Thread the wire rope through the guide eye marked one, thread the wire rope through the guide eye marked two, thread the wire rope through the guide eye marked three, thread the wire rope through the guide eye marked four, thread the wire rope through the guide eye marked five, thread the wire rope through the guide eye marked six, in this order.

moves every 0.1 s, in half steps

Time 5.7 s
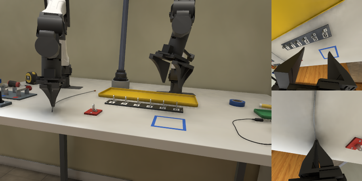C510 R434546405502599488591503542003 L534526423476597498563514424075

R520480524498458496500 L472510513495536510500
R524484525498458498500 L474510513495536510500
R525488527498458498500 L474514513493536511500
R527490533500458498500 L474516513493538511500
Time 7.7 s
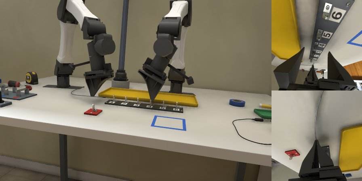C510 R460544436516599497515500599003 L520540430459590515482508402075

hold
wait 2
R505502513
R512504523
R518502524
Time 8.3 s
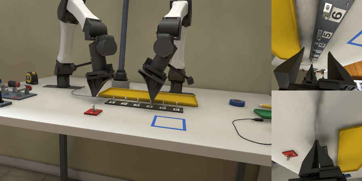C510 R461544439516599498515500599003 L520540430459590515482508402075

R523500514
R517498506
R512496501
R506498501500500502500
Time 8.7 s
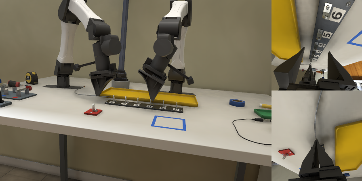C510 R464544440517599497515500599003 L520540430459590515482508402075

hold
hold
hold
R508500501
R514498499
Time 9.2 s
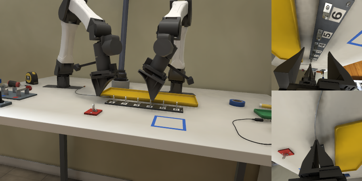C510 R465544441516599497515500599003 L520540430459590515482508402075

R518496498
R521496496
R520498498
R520502498
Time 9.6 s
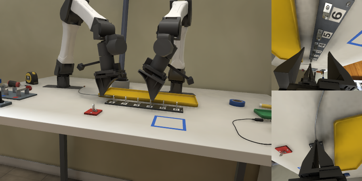C510 R469543440516599497515500599003 L520540430459590515482508402075

R514502499
R510500497
hold
hold
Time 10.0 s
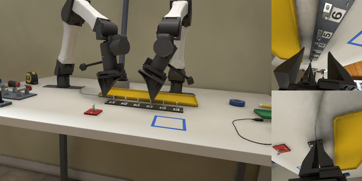C510 R471543440516599497515500599003 L520540430459590515482508402075

hold
hold
R514504498
R529504495
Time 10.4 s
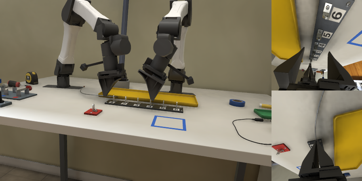C510 R473543440516599497515500599003 L520540430459590515482508402075

R533504493
R525502495
R514504498
R508504499500500500540
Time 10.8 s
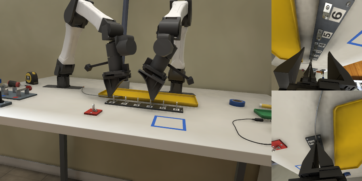C510 R477543439516599497515500599003 L520540430459590515482508402075

R502504500502500500540
R502504500502500500540
R504504500500500500532
hold
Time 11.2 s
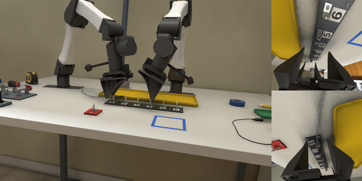C510 R477543439516599497515500599060 L520540430459590515482508402075

hold
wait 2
R486482501500500498480
R467462505501500494500
R440450512499500492500
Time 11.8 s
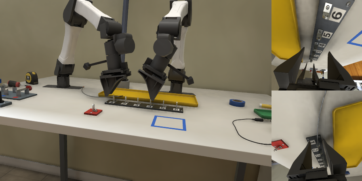C510 R474540439518598498515499599040 L520540430459590515482508402075

R418448515497500490500 L498500500500502500475
R403456522497500490500 L490496499497502492500
R401464526499500490500 L480490498492502483500
R401476526501498490500 L461486504493502475500
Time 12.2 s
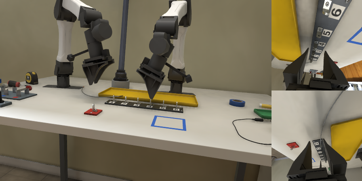C510 R456531442525597495516501599040 L518540430464592513481507402050

R403484526501498490500 L446486512493502471500
R411492525499500490500 L440490516493502471500
R425496522499500492500 L442494518495502473500
R444498516501500494500 L452496515496502477500
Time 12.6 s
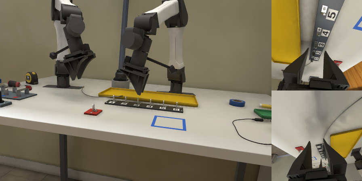C510 R439529446531595494516501599040 L507537432482598509481505402050

R459498512501498494500 L459496512498502482500
R477500510 L471494509498502486500
L481496506
R498500504502500500500 L491498505500500496500
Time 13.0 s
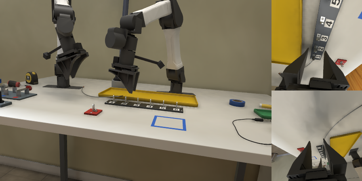C510 R434529447534594494515501599040 L501536434492599507480505402050

hold
hold
hold
hold
L484502500498502496473
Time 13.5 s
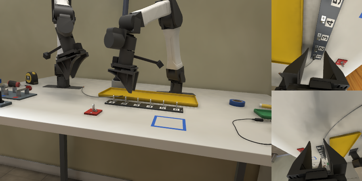C510 R433529447533594495515500599040 L501536434492599508480506402050

L470504501497506492500
L453514503497508488500
L449524505498508486500
L455530505497508488500
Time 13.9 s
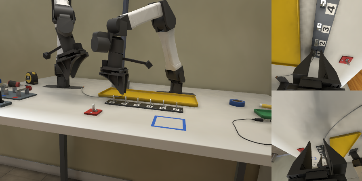C510 R433529447533594495515500599040 L492539435501600505475505403023

L467526507497508492500
L477520506497506494500
L482514502
hold
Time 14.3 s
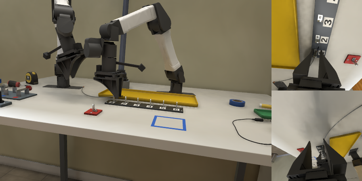C510 R433529447533594495515500599040 L488542436504600504472505404023

L494504497
hold
L496502500
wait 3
L498502498498500498483
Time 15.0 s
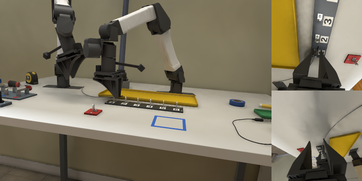C510 R433529447533594495515500599040 L487543436504600504472505404023

hold
L498502500500500500500
hold
L498502500499498506500
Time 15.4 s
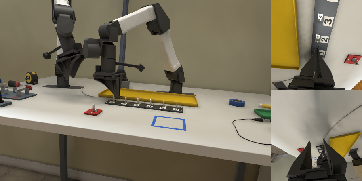C510 R433529447533594495515500599040 L488543436505600504472505404003

L502500500502492516500
L504500500503486524500
L504500500505484529500
L506500499504488523500
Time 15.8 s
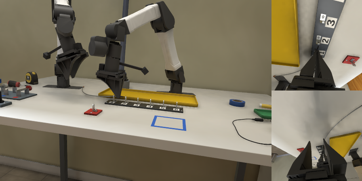C510 R433529447533594495515500599040 L488543436491599507479505402003

L513498495
L521498492
L529498491498500502500
L535496492
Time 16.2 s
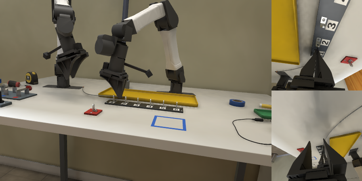C510 R433529447533594495515500599040 L490544435483598507480504402003

L533496493
hold
hold
hold
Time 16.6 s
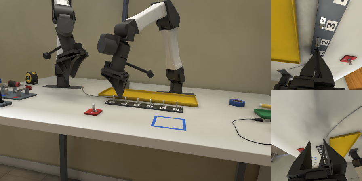C510 R433529447533594495515500599040 L490543435481598507479503402003

hold
L523500494498500484500
L514502498497504476500
L506500499495506471500
L500498498495508471500
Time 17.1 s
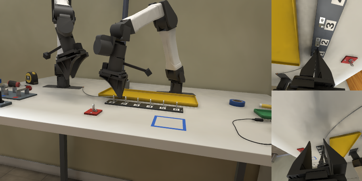C510 R433529447533594495515500599040 L490543436490599506477504403003

L494498499497508476500
L488500501496508481500
L488502501497506488500
L490502499499504492500
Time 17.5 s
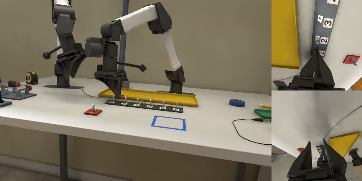C510 R433529447533594495515500599040 L488542436503600504473505404003

L492504497
L494504497500500500521
hold
hold
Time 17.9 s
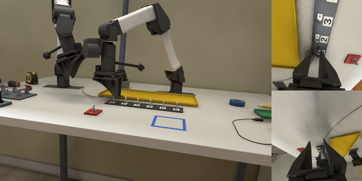C510 R433529447533594495515500599040 L488542435505600505472506404024

hold
hold
L498502498501500508500
L500500496502498516500
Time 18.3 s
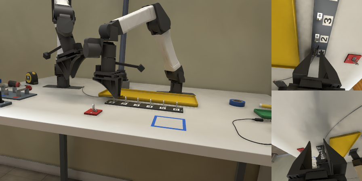C510 R433529447533594495515500599040 L487543435502600505472506404024

L500498500506498523500
L500494498505498527500
L498494498505500525500
L498494498504500521500
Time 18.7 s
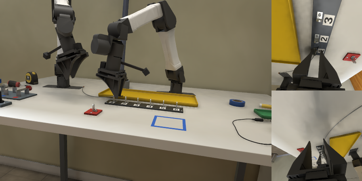C510 R433529447533594495515500599040 L487542435486599509472505404024

hold
hold
hold
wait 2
L500500500499502494500
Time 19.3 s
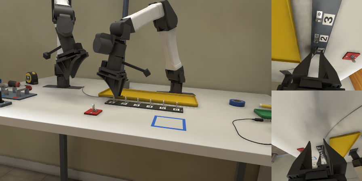C510 R433529447533594495515500599040 L487542435484598510472505404024

L500502502496504485500
L500502500494504479500
L498502502494504477500
L500502502494504479500
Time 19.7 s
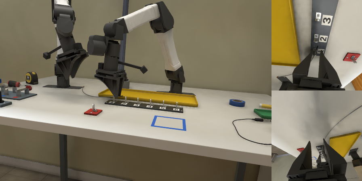C510 R433529447533594495515500599040 L487542435497600506470505405024

L500502500496504483500
L500500500497502488500
L500500500497500492500
L500502500498500496500
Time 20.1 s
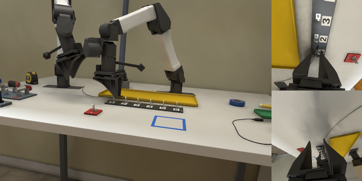C510 R433529447533594495515500599040 L488542435505600504469505405024

hold
hold
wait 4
L500502500500500498482
hold
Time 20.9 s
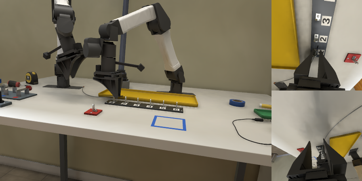C510 R433529447533594495515500599040 L487542435505600504469505405009

hold
hold
L498500498499496506500
L500500500500490518500
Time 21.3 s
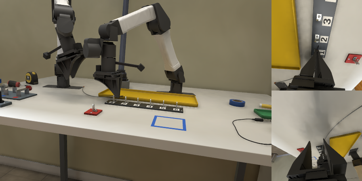C510 R433529447533594495515500599040 L488542435504600505470506405002

L504498504501484524500
L506498503503482526500
L508498499504486523500
L516498498
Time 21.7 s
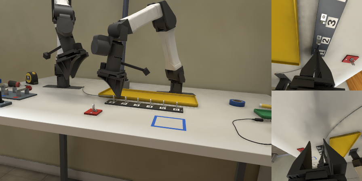C510 R433529447533594495515500599040 L489543436488599507479504402002

L525496495
L535496492
L541496490
L539498492
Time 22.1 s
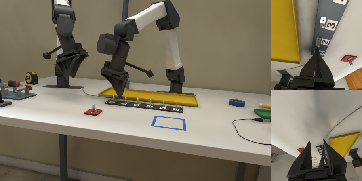C510 R433529447533594495515500599040 L490543435481598507479503402003

hold
hold
hold
L531498495496500481500
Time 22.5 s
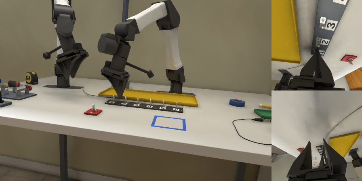C510 R433529447533594495515500599040 L490543435480598508478503402002

L523498496495504475500
L511498495495508469500
L502498498495512469500
L498500500495510473500
